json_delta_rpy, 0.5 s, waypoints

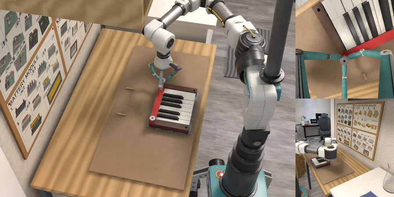R 403 -261 50, 0 -1 -100, 93 36 -1, 20, tips 0 -16 166, 14 8 167, -15 7 166. Base. Camera 419 1043 1513, 3 -64 -77, -100 -3 -1

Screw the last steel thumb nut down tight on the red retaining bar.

{"arm": {"position": {"x": 0.0, "y": -0.1, "z": -9.6}, "grip": 0.03, "thumb": {"thumb_x": 0.0, "thumb_y": 5.2, "thumb_z": -2.5}, "index": {"index_x": -5.8, "index_y": -3.5, "index_z": -3.3}, "middle": {"middle_x": 5.5, "middle_y": -4.2, "middle_z": -3.0}}, "base": {"forward": 0.0, "left": -0.1, "turn_left": 0.0}}
